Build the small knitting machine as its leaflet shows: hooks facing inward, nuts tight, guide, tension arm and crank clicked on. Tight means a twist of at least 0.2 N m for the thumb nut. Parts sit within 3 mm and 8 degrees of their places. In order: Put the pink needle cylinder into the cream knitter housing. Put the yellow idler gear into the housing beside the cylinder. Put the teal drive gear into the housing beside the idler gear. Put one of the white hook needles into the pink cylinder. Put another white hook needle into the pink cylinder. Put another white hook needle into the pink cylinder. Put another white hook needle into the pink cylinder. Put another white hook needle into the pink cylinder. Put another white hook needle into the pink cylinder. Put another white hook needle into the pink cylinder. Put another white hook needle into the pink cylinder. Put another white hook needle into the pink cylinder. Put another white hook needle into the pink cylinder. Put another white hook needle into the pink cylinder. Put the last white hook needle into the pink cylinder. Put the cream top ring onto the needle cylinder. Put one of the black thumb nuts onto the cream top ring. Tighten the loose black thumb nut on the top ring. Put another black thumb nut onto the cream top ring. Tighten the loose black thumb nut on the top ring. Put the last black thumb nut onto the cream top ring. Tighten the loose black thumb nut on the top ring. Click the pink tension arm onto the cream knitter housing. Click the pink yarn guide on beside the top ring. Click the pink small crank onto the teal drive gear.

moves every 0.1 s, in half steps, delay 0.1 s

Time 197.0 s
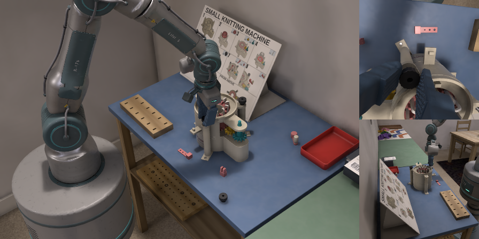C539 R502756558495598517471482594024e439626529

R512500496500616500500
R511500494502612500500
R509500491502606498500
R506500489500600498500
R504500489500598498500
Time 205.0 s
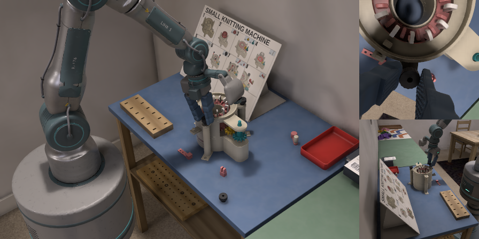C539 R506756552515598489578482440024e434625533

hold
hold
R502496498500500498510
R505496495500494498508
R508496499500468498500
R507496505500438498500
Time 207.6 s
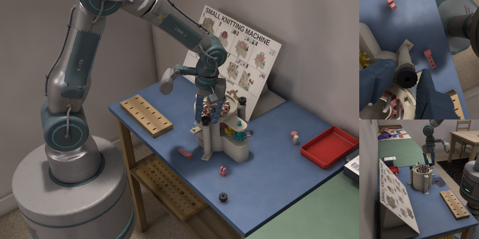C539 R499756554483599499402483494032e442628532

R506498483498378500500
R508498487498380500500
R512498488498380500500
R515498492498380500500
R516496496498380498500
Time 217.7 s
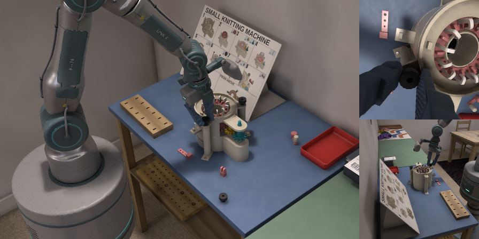C539 R506756556517598508588482544024e433624530

R502496488500596498500
R500496486500598498500
R498496486500600498500
R496496488500594498500
R494496489500582498500
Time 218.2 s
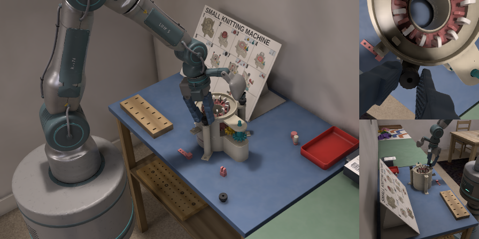C539 R507756553517598492589481458024e433625532

R497496492500552498500
R499496496500522500500
R500496498
hold
R500496498500500500510
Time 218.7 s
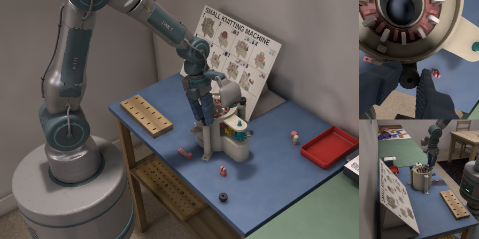C539 R506756552514598488571482432024e435625533

R501496496500500500508
R503494495500496500500
R502498498498476500500
R503498504498448500500
R501498510500422500500
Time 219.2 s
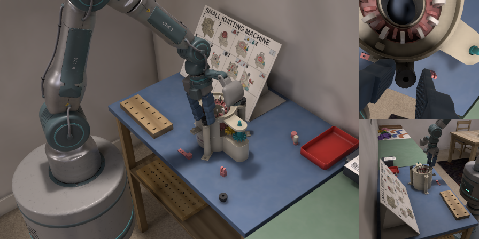C539 R507756552515598488575481437032e435625533

R502496514500406500500
R500496514500400500500
R500498514500400500500
R496498513502402500500
R492498513502404500500
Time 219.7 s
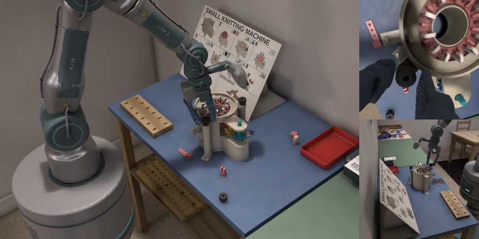C539 R508756556518598503596481522032e433624531

R490498512500404500500
R487498510500400500500
R487498508500398500500
R485498506500396500500
R482498505500394502500
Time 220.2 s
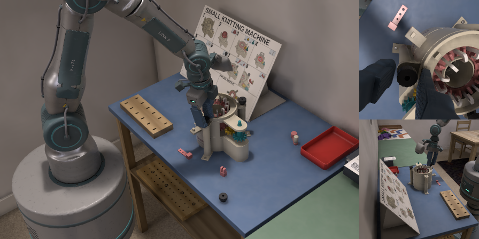C539 R505756558509598516542482589032e434625529

R482498503500394502500
R484498498500400500500
R485498496500414500500
R489498496500436502468
R495498495500466502500
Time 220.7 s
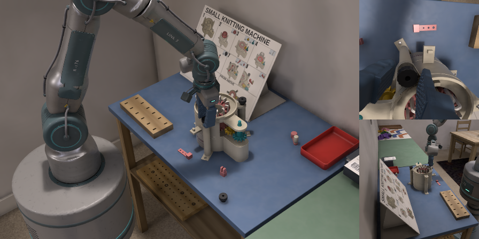C539 R502756558494598517458482589032e439626529

R499498496500502500500
R502498500500542500500
R506498501500574500500
R510498500500598500500
R512498500500610500500
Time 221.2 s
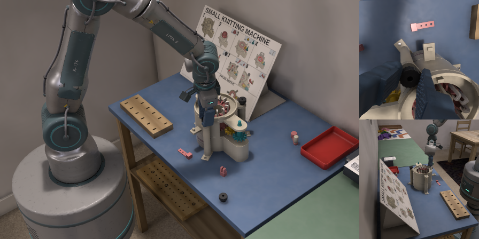C539 R503756558496598518476482595024e439626529

R512498498500614500500
R511498494500612498500
R509498493500606498500
R507498493500600500500
R505498491500596500500
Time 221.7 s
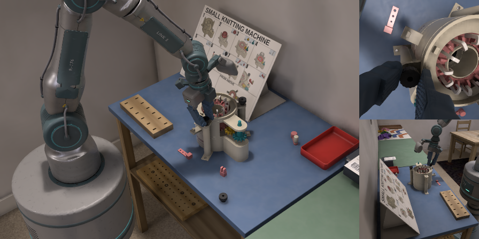C539 R506756557515598512574481564024e434624529

R505498491500596500500
R503498491500588500500
R501498492502570498500
R501498494502550498500
R502498498500526498500
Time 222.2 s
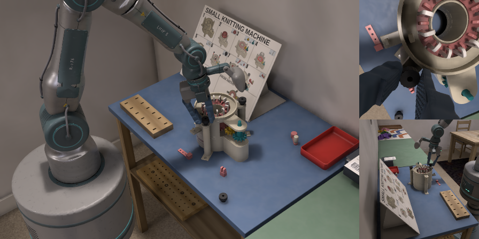C539 R507756554519598500598481498024e433624531

hold
R502498500500504500500
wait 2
R502498502500502500510
R502498502500502500507
hold
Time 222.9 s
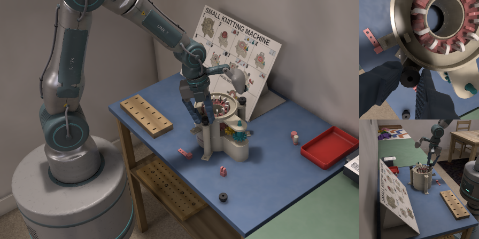C539 R507756554519598498598481492023e433624531

R500498500
hold
hold
hold
hold
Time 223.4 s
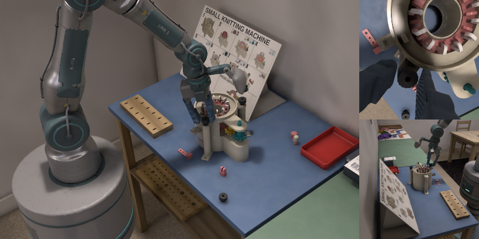C539 R507756554519598498598481491031e433624531

R499472494500494500500
R500450488500482500505
R500460472500458500500
R502492457500434500500
R504514449500420500500
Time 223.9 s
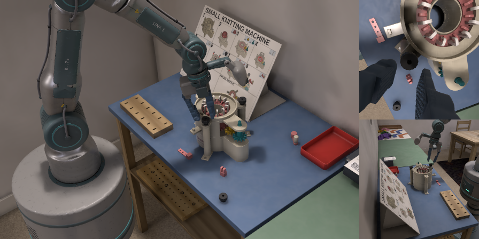C539 R508749550519598502597481512035e428623528

R504526449500418500500
R502532449500418500500
R502538447500416500500
R500540445500414500500
R502542443500410500500
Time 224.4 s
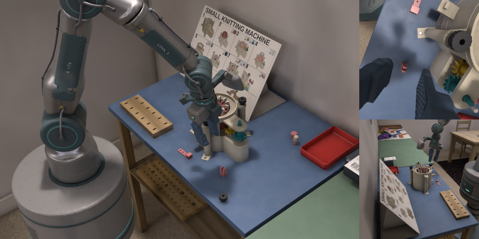C539 R509757538513598513568481571036e435624522

R501548437498402498500
R500552431498394498500
R501552429498392500500
R501552429498394500500
R500552431498394500500
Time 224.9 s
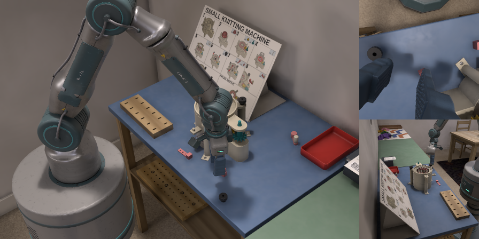C539 R510772519497598518477482596036e452632515

R501548437498404500500
R501542451498426500500
R499532468498452498500
R498516484498476498500
hold
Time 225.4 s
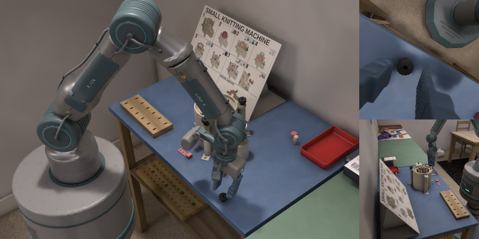C539 R510783506486598512422482560036e465641508

hold
R496520503498502500500
R496540501
R498538500500502502500
R502520498
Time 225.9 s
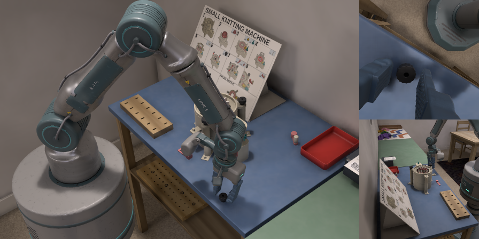C539 R510788506486598510422483560036e468644508

R500506498
hold
hold
R498498500500500500464
hold
hold
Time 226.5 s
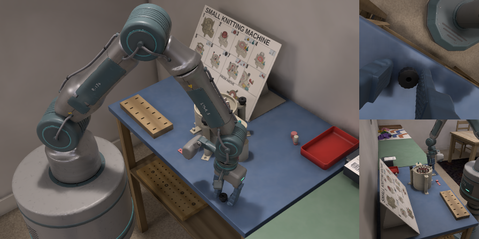C539 R510791505486598511422482560036e470646507

hold
hold
hold
R498496500
hold
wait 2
